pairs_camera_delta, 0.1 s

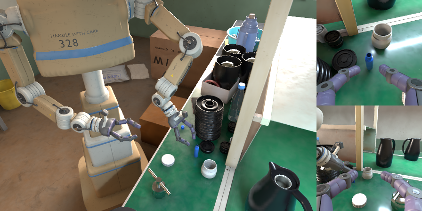R -92 105 901, 98 15 -13, -19 63 -76, 39, tips 0 -28 146, 0 28 146. L 147 158 1021, 57 82 9, -63 50 -59, 31, tips 0 25 145, 0 -23 146. Camera 861, -2 -77 -63

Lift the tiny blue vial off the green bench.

R: position x=+0 y=+0 z=+0 rotation rx=+0.0 ry=+0.0 rz=-0.1 grip=-8 thumb thumb_x=+0 thumb_y=+2 thumb_z=+0 index index_x=+0 index_y=-3 index_z=-1 | L: position x=+12 y=+20 z=+5 rotation rx=+0.4 ry=-0.4 rz=+0.5 grip=+4 thumb thumb_x=+0 thumb_y=+1 thumb_z=+1 index index_x=+0 index_y=-2 index_z=+1
